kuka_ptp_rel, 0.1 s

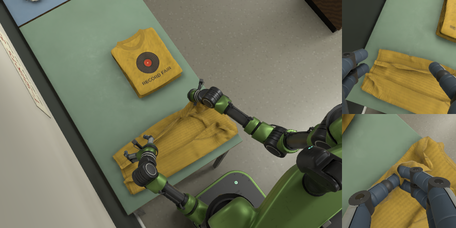R joints -15 9 80 8 -47 145, 598 -102 953, 18 -21 -96, -74 -67 0, 0, tips 0 -5 146, 12 6 147, -12 6 148. L joints 21 -6 124 46 -89 77, 527 289 1152, 61 11 -79, 18 -98 0, 89, tips 0 54 146, 12 -52 147, -12 -52 147. Torso joints 834. Base. Camera 155 356 2715, 24 -16 -96, -59 -81 -1

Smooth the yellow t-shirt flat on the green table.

R: PTP_REL {A1 0.01, A2 0.17, A3 0.44, A4 -0.08, A5 -0.59, A6 -0.24}
L: GRIP(88.9)
